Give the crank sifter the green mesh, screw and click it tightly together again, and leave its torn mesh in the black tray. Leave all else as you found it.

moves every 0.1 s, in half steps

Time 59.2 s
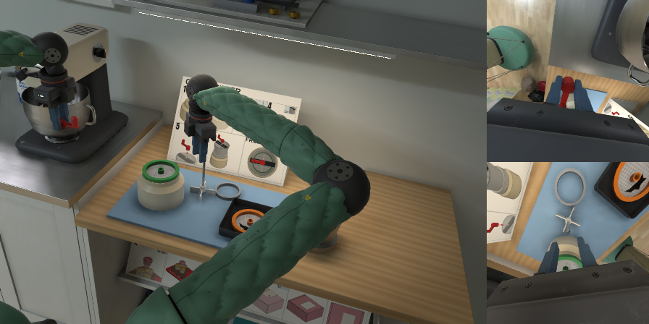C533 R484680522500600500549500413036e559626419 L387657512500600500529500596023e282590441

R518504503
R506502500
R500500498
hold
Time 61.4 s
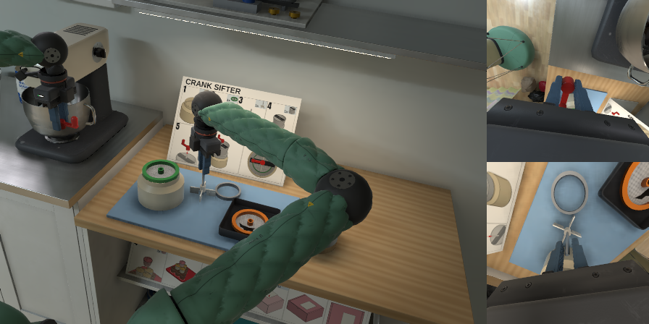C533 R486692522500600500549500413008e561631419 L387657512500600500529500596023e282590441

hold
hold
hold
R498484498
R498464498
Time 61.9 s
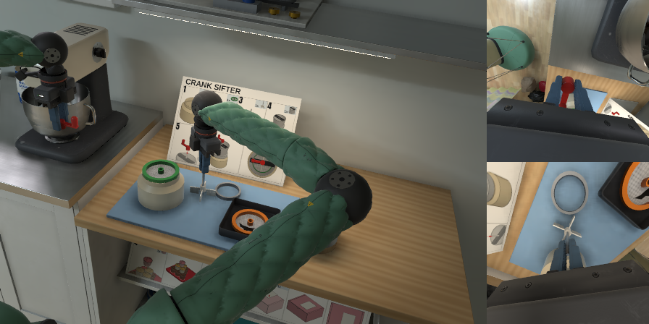C533 R486691522500600500549500413007e561631419 L387657512500600500529500596023e282590441

R496438498
R496416496e482472507
R492400496e478464507
R486398495e474464511
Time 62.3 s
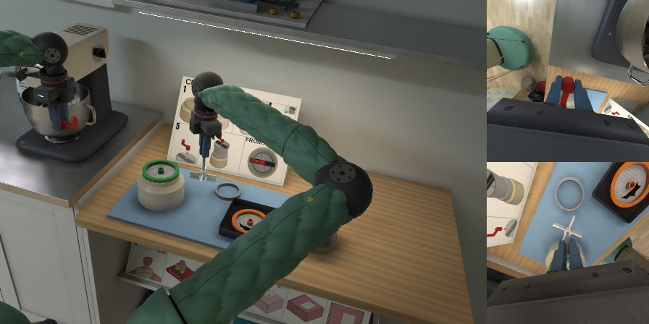C533 R486675522500600500549500413007e559625418 L387657512500600500529500596023e282590441

R466412490e471466517
R441430485e463468526
R423452481e459472532
R409474478e456476536
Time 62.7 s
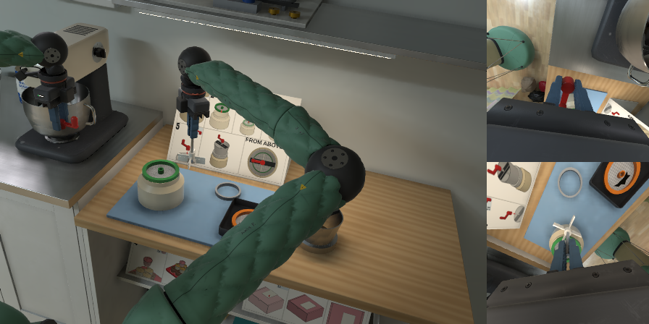C533 R475660519500600500549500413007e553617420 L387657512500600500529500596023e282590441

R409494478
R415502478
R433506481
R455508488
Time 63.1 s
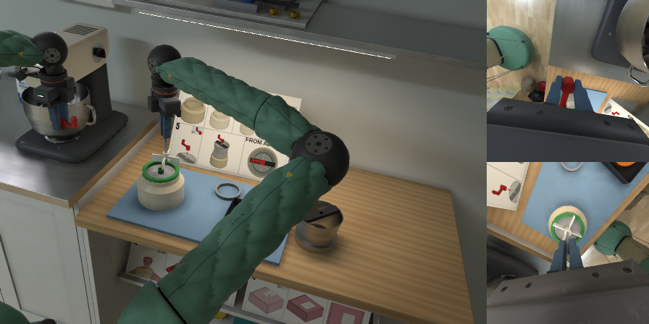C533 R457660516501600500549500413007e546614426 L387657512500600500529500596023e282590441

R480506493
R492504496
hold
hold
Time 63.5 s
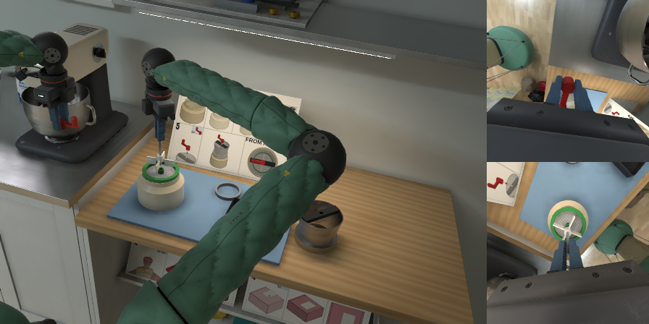C533 R455662515500600500549500413007e546614427 L387657512500600500529500596023e282589441

R498496496
hold
hold
hold
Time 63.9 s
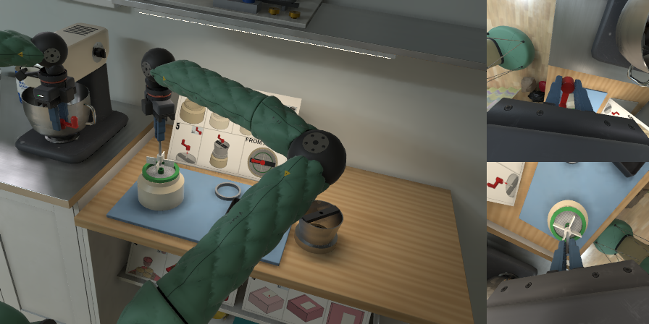C533 R454662515500600500549500413007e546614427 L387657512500600500529500596023e282590441

R500508498e492502510
R500520498
R498522496
R498518496
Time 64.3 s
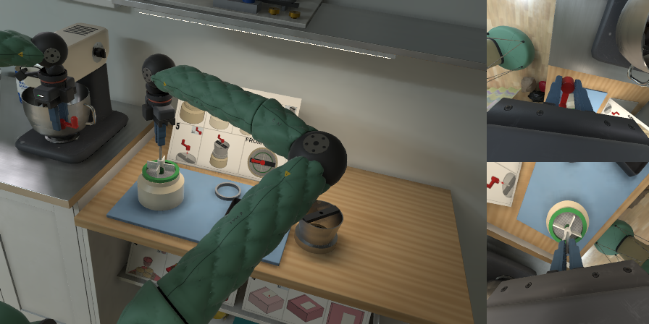C533 R455667515500600500549500413007e546615427 L387657512500600500529500596023e282589441

R498512498
R498510498
R498506498
hold
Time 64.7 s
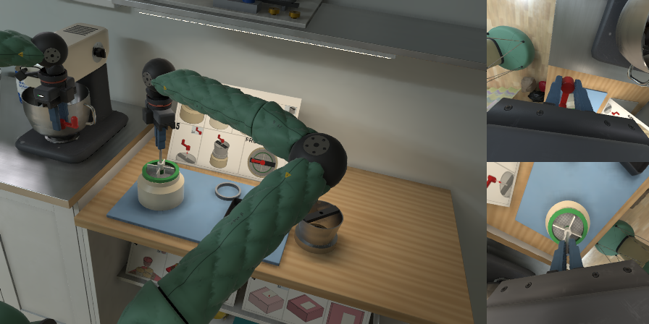C533 R455669515500600500549500413007e547616427 L387657512500600500529500596023e282589441

hold
R498496496500502500539
hold
hold
R498498498
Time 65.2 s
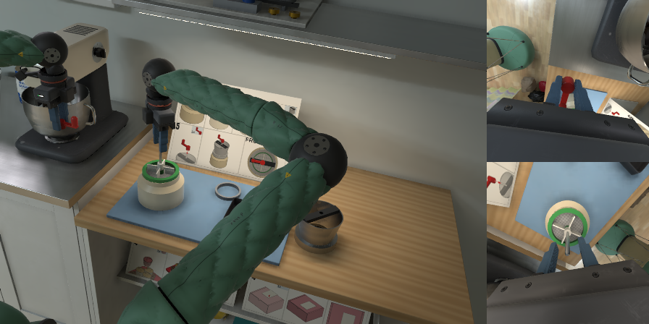C533 R455669515500600500548500413046e547616427 L387657512500600500529500596023e282589441

hold
hold
R498492498
R500468498
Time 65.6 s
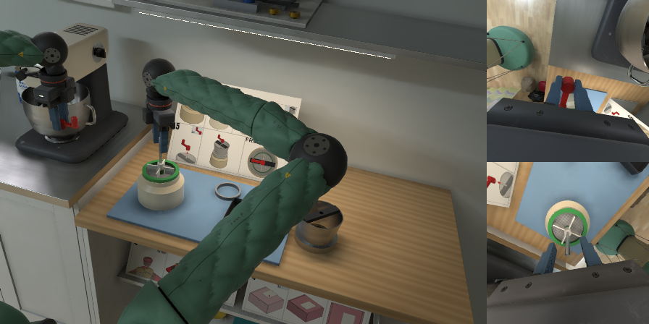C533 R455669515500600500548500413046e547616427 L387657512500600500529500596023e282589441

R504442496
R522420491e495478488
R543410484e507478476
R571432477e529498467
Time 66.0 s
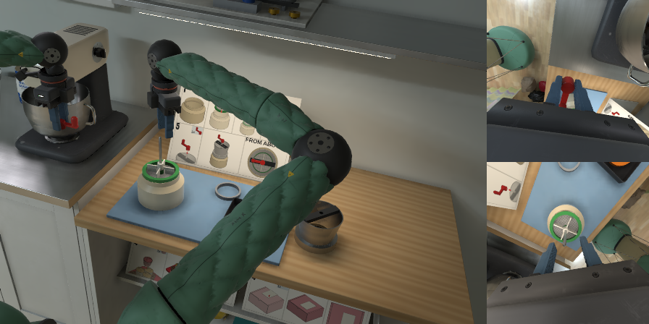C533 R460654513500600500548500412046e548611422 L387657512500600500529500596023e282589441

R595460472e546516458
R605484471e552526454
R607494471e552532454
R607496469e550534452
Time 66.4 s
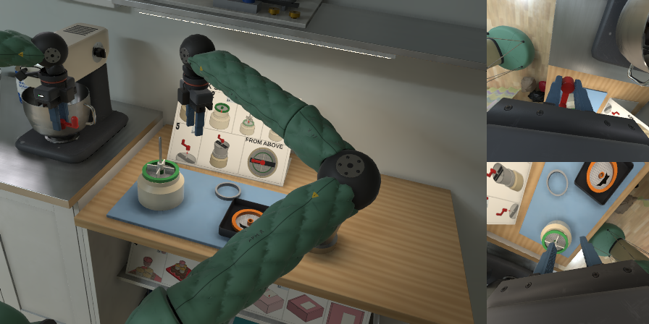C533 R482649507499600500548500413046e560616409 L387657512500600500529500596023e282589441

R605496469e546534452
R605496467e544536452
R605496469e540538456
R605496469e536536456
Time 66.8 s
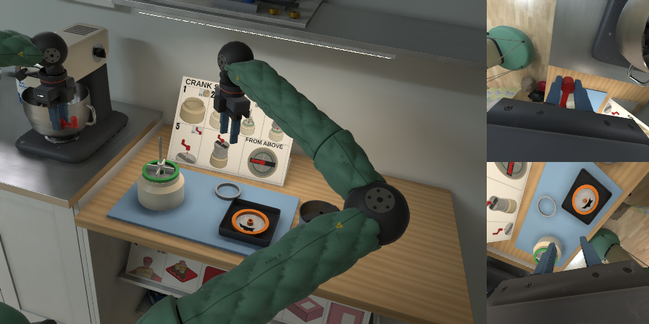C533 R506649501500600500549500413046e571624396 L387657512500600500529500596023e282590441

R605496469e534536456
R605496469e530536459
R603496469e526534461
R605496469e524534463
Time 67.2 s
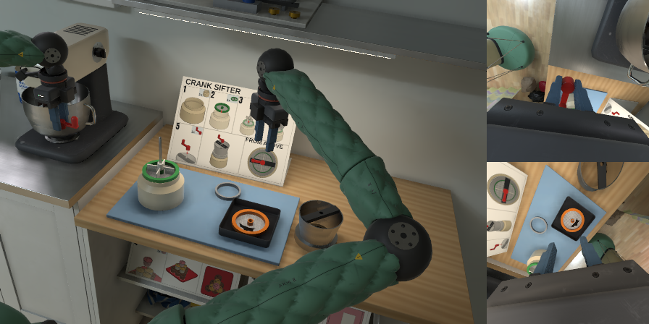C533 R529649494499600500548500412046e579632384 L387657512500600500529500596023e282590441

R605496469e522532463
R605496469
R605498469
R601508472
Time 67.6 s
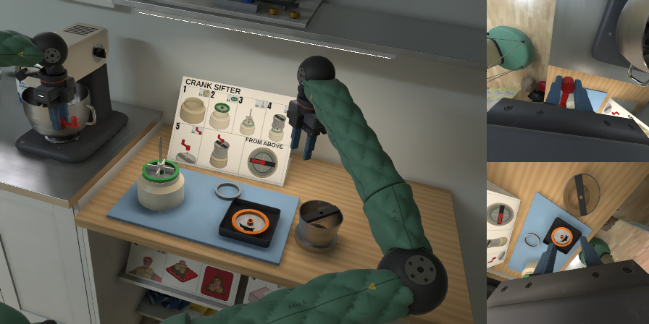C533 R553649487499600500548500413046e584640374 L387657512500600500529500596023e282590441

R597522472
R579552476e515536469
R555580484
R530598491
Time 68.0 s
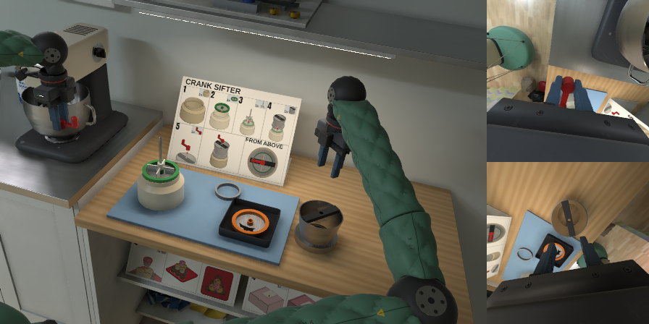C533 R570660483500600500548500413046e588650366 L387657512500600500529500596023e282590441

R510606496
R500604498
R496592496
R496570496
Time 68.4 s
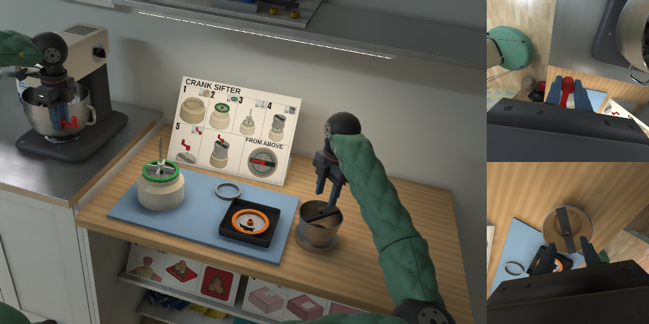C533 R572683482500600500548500413046e590659361 L387657512500600500529500596023e282590441

R498540498
R498516498
R498504498
hold
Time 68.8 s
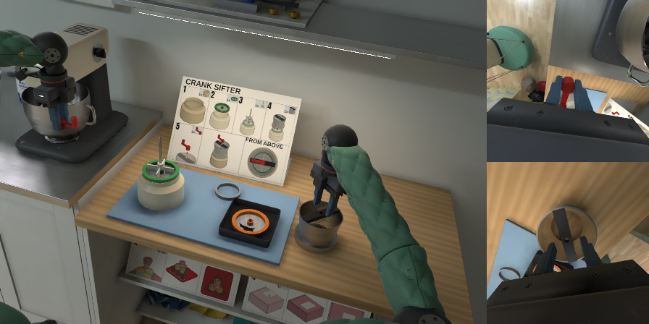C533 R572689482500600500548500412046e590661360 L387657512500600500529500596023e282590441

hold
hold
R496516498
R496536500e498498508
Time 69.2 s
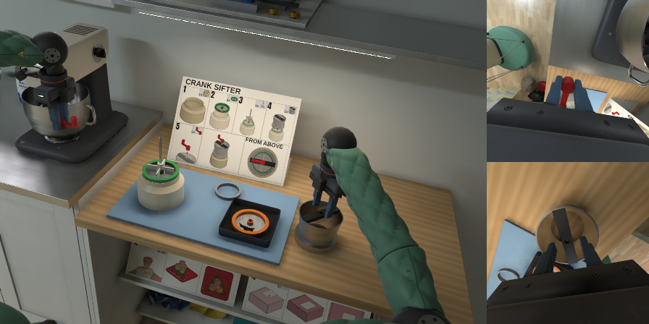C533 R572692482500600500548500413046e590661359 L387657512500600500529500596023e282590441

R498540500e498496508
R498530498
R498516498
hold
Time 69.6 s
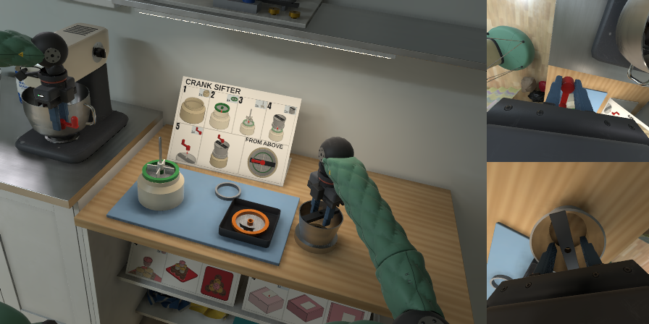C533 R572699483500600500548500413046e591662359 L387657512500600500529500596023e282590441

hold
R498496498500500500460
R498496498500500500460
R498496498500500500460
R498496496500500500469
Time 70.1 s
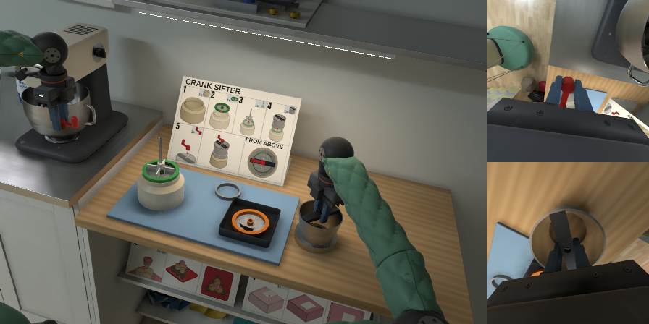C533 R572699483500600500548500413022e591662359 L387657512500600500529500596023e282590441

hold
R498496498
R498492498
R498468498
R498438498
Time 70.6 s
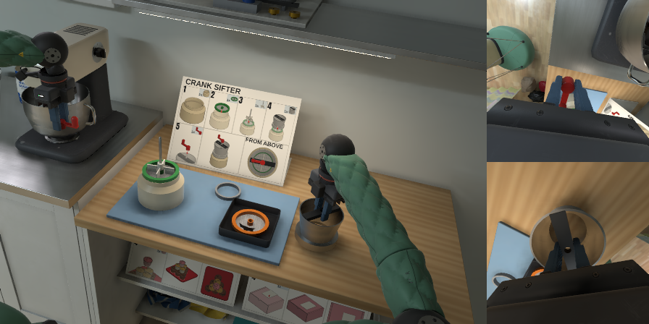C533 R572695483500600500548500412022e591661359 L387657512500600500529500596023e282590441

R496410498
R496392498
R496380498e491460526
R498380498e489456529
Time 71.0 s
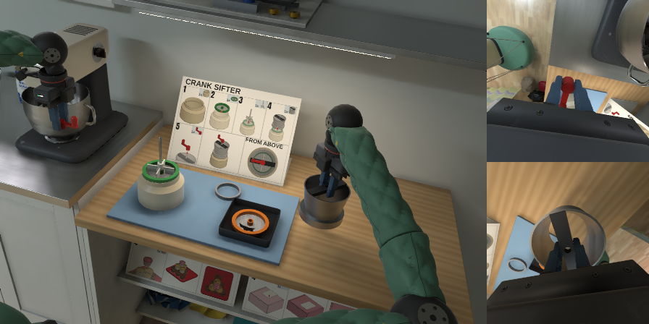C533 R572672483500600500548500412022e590656362 L387657512500600500529500596023e282590441

R498382498500500498500e487452531
R498386498e485450533
R496384498e483448533
R492390498e482448537
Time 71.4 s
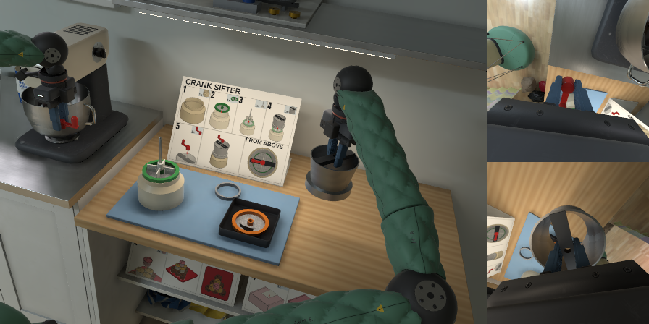C533 R571648483500600500548500413022e587646367 L387657512500600500529500596023e282590441

R468414505
R442440513500502500500
R415468520500504500500
R397486525500506500500e480468541
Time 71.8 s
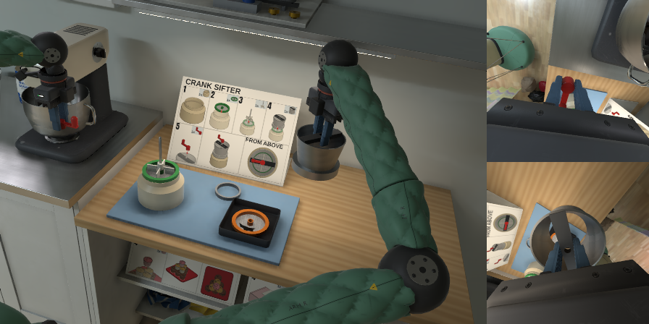C533 R558638487500600500547500411022e584637374 L387657512500600500529500596023e282590441

R389496525e476462545
R391494525502504500500e474462547
R389496525502506500500e472466551
R387496525e468466555
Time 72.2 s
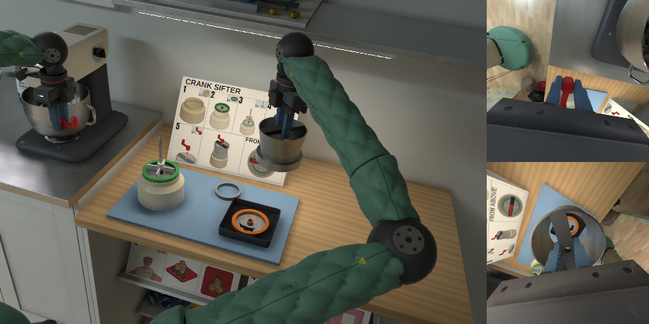C533 R534638493501600500543500410022e579630382 L387657512500600500529500596023e282590441

R391496525500504502500e467466558
R391496525500506502500e463464560
R389496525500506500500e459462560
R389496527500504500500e453464564
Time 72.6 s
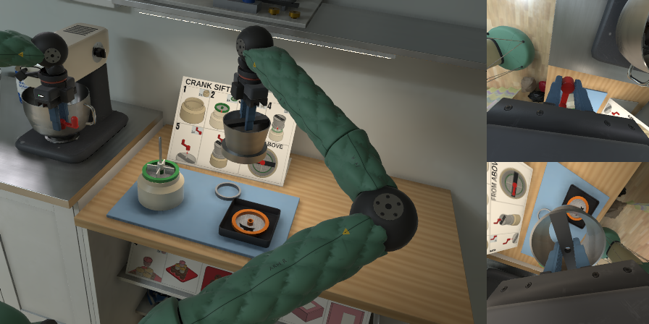C533 R510638500501600500540500408022e572622393 L387657512500600500529500596023e282590441

R389496527500504500500e451466566
R393496525500504500500e449468564
R389494525502504500500e443466567
R391494525502506500500e441468567
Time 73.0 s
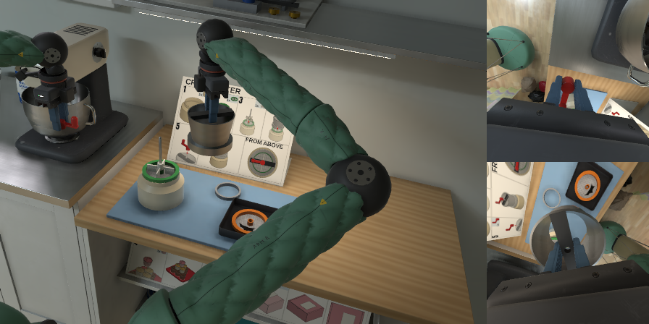C533 R487638506501600500537500407022e561614405 L387657512500600500529500596023e282590441

R391496525e437470567
R389496525500504502500e433472567
R393496527500506502500e431476567
R399502524e433480563
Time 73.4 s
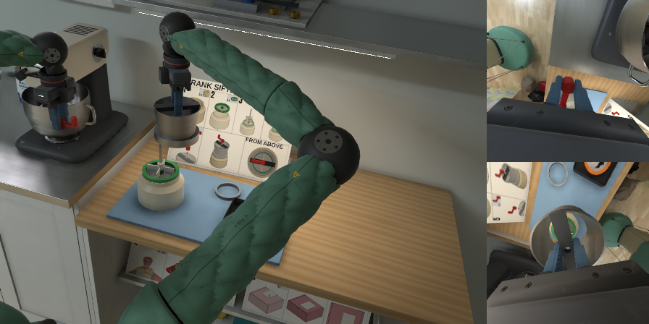C533 R464638513500600500533500406022e548606418 L387657512500600500529500596023e282590441

R421528518500502500500e450496552
R448556510502502500500e472516541
R476578503502502500500e493532530
R494588498e505538524
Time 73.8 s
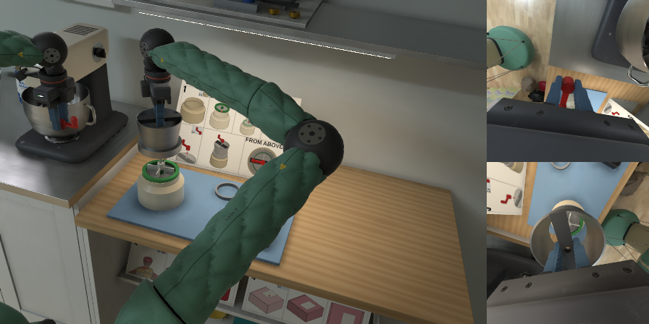C533 R454652515501600500532500405022e543608425 L387657512500600500529500596023e282590441

R500566498e505530520
R500538498e501520516
R498516496
R498504496
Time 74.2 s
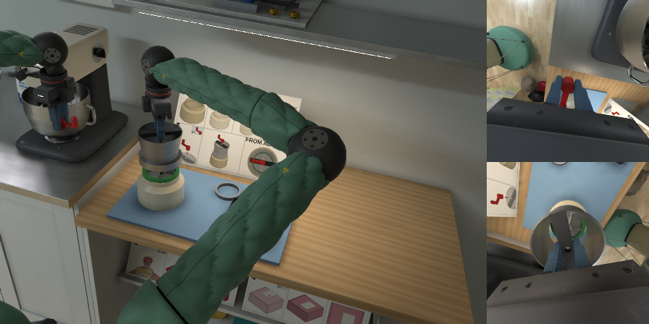C533 R454661515500600500532500405022e545611426 L387657512500600500529500596023e282589441

hold
hold
hold
hold
R498510498
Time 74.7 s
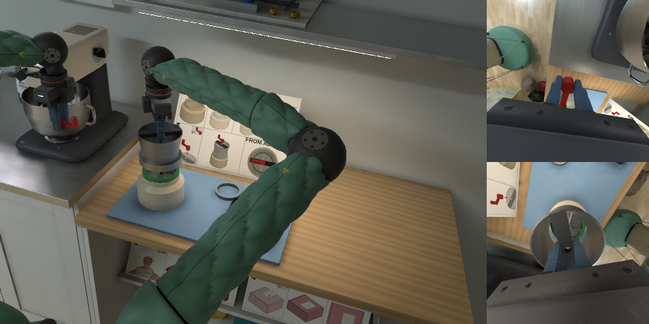C533 R455661515500600500532500405022e545612426 L387657512500600500529500596023e282589441

R500522496
R500526498
R498526498
R496524496
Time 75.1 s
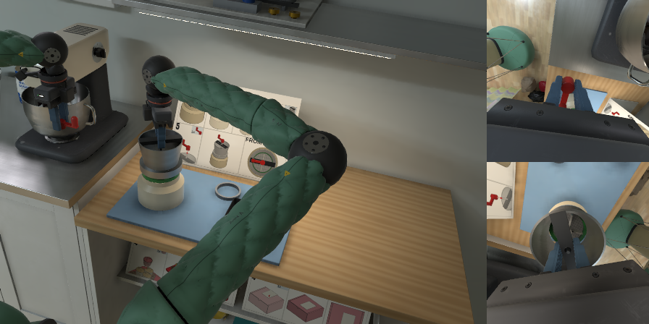C533 R455668515500600500532500405022e546614427 L387657512500600500529500596023e282589441

R498522496
R498520498
R498518498e493510512
R498508498e492506510
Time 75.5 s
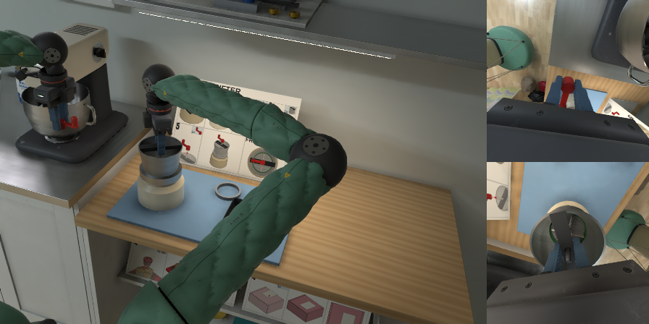C533 R455673515500600500532500405022e547616427 L387657512500600500529500596023e282590441

Re491504512
hold
hold
R498498498500514500500
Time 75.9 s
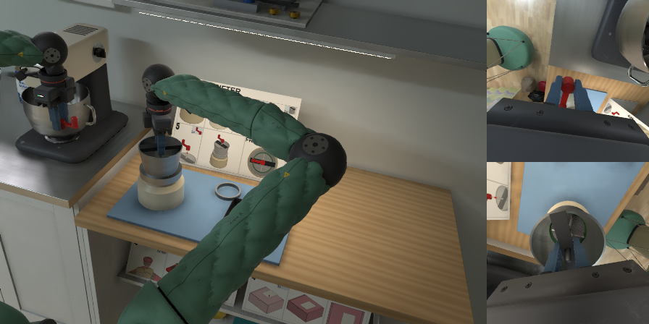C533 R455673515500600500531500405022e546616427 L387657512500600500529500596023e282589441

R498498498500534500500
R498498498500558500500e488490507
R498500498500580502500
R498500496500596502500e484478501
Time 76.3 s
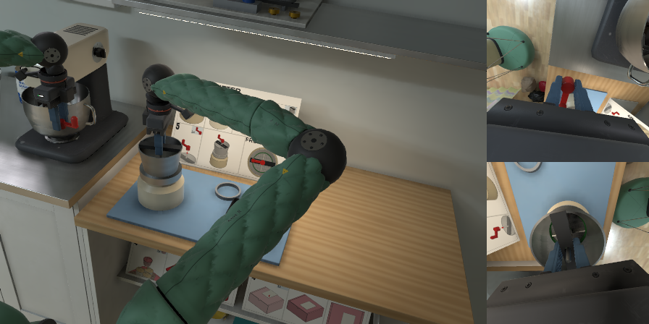C533 R455673515500600500482500402022e546613427 L387657512500600500529500596023e282589441

R498500496500604500500
R498500496500608500500e480474501
R498500496500610500500
R498500496500606500500e476472501
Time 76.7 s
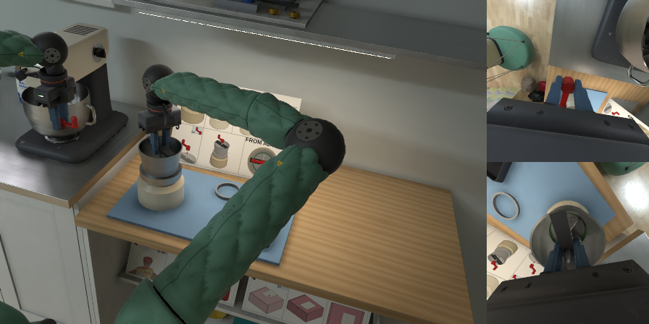C533 R455673515500600500416500445022e543607424 L387657512500600500529500596023e282589441

R498500496500610500500
R498500496498606500500e472468501
R496500496498608500500
R496500496498610500500e466464502
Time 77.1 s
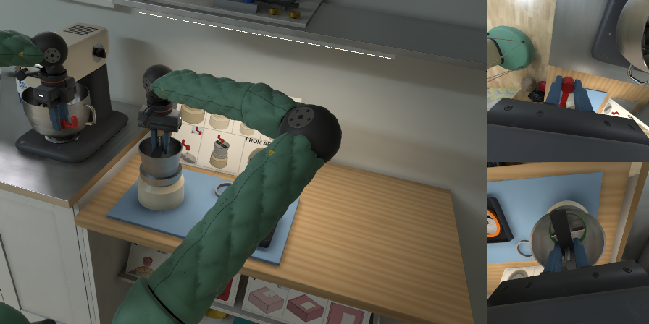C533 R455673515500600500403500523022e539598421 L387657512500600500529500596023e282589441

R496500496500608500500
R496500496500608500500
R496500496498604500500
R496500496498602500500e478490511
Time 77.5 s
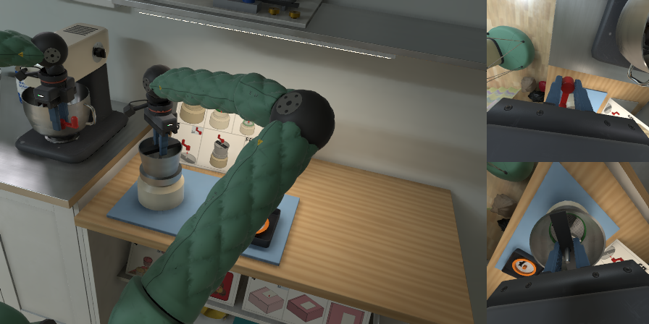C533 R455673515500600500449500586022e533590418 L387657512500600500529500596023e282590441

R496498496500596500500
R496498496500572500500e489504515
R494498496500546500500e501522522
R496498496500524500500
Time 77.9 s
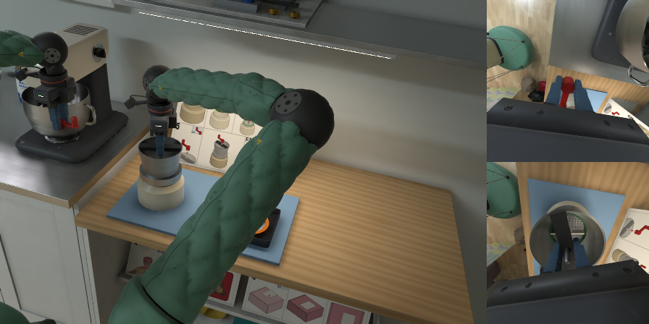C533 R455673515500600500494500600022e533590418 L387657512500600500529500596023e282590441

hold
hold
hold
R494500496500500500532
hold
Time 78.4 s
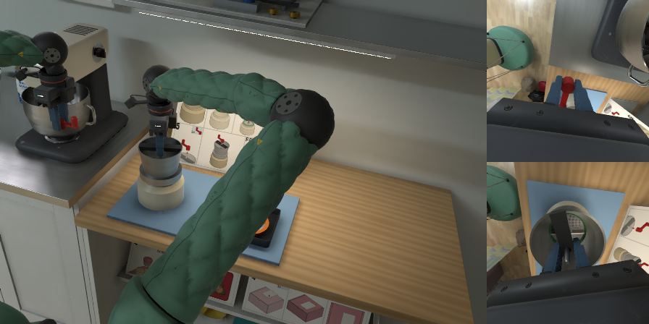C533 R455673515500600500496500600022e533590418 L387657512500600500529500596023e282590441

hold
hold
hold
hold
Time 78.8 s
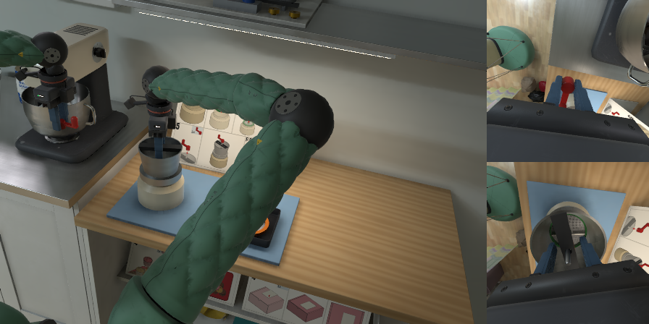C533 R454674515500600500496500600054e533590419 L387657512500600500529500596023e282590441

R498496498
hold
R500492498500496500500
R498476498500480500500e515536523
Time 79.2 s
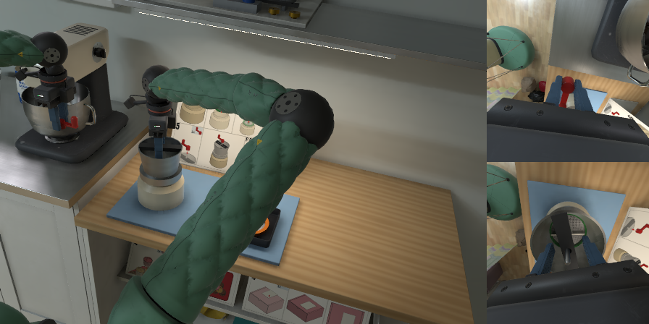C533 R454673515500600500493500600054e533590418 L387657512500600500529500596023e282590441

R498458498500460500500e533564531
R502460498500444500500e533570533
R502470498500434500500
R500484498500418500500
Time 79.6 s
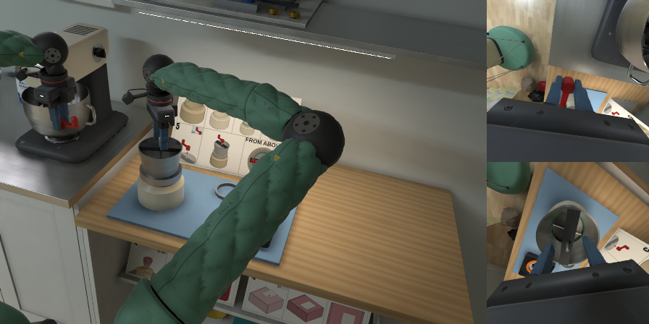C533 R455666515500600500450500587054e541601422 L387657513500600500529500596023e282590441

R496492496500406500500
R498498496500398500500e505538526
R498498498500396500500
R498498498500394500500
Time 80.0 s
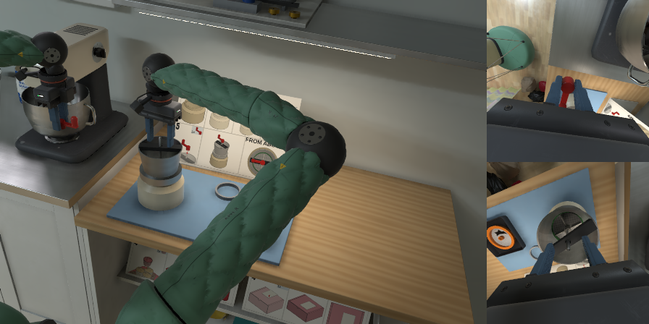C533 R455666515500600500404500527054e544608424 L387657512500600500529500596023e282590441

R498498498502396500500e503536524
R498496498502396500500
R498496498500394500500e499532524
R498498498500396500500
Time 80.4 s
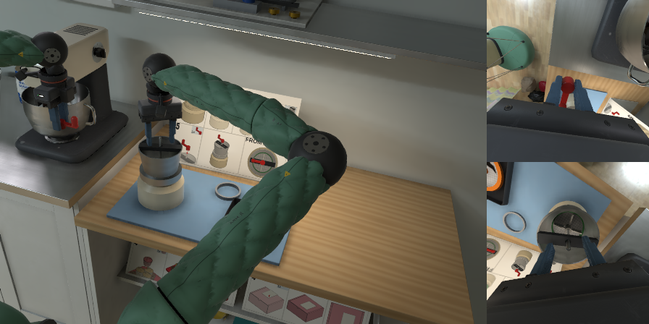C533 R455666515500600500412500452054e546615427 L387657512500600500529500596023e282590441

R496498498500396500500e497526520
R498498496500398500500e495514514
R498498496502406500500
R498510498502416500500
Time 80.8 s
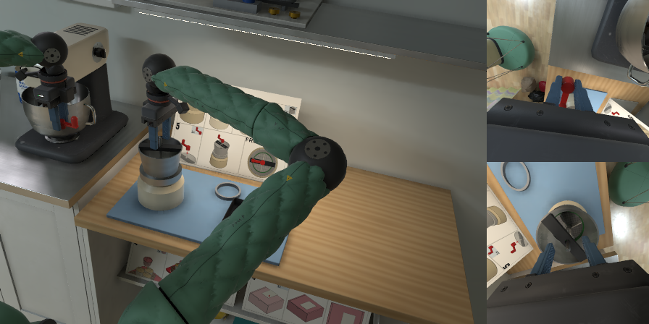C533 R455666515500600501468500405054e547618428 L387657512500600500529500596023e282589441

R498528498500430500500e499530520
R498534498500448500500
R498530498500462498500
R498518498500480498500
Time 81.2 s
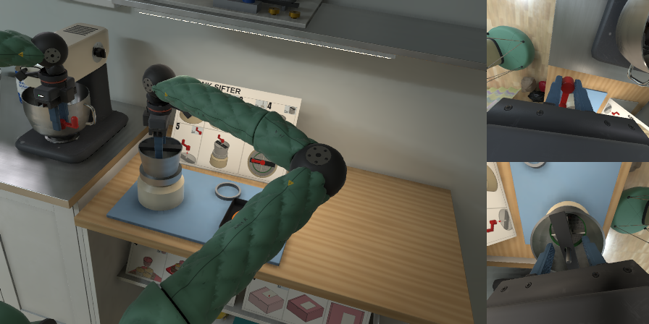C533 R455674515500600500504500400054e548624430 L387657512500600500529500596023e282589441

R498504498500494500500
R498496496
hold
R498496498500500500460
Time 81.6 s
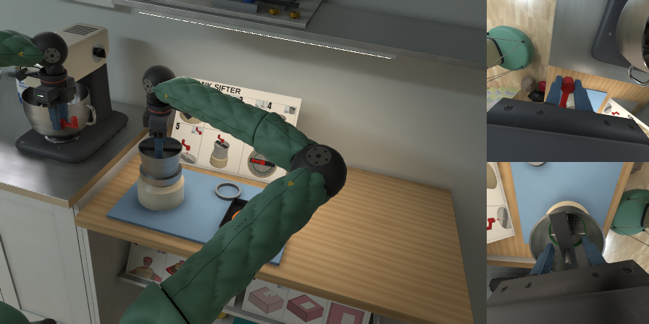C533 R455674515500600500505500400054e549624430 L387657512500600500529500596023e282589441

R498498498500500500460
R498498498500500500460
R498496498500500500465
hold
hold
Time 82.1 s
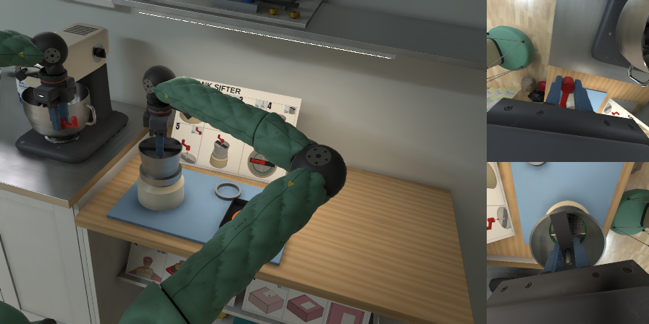C533 R455674515500600500505500400022e549624430 L387657512500600500529500596023e282589441

R498496498500502500500
R498496498500524500500
R498496498500550500500
R498496498500578500500e488484503
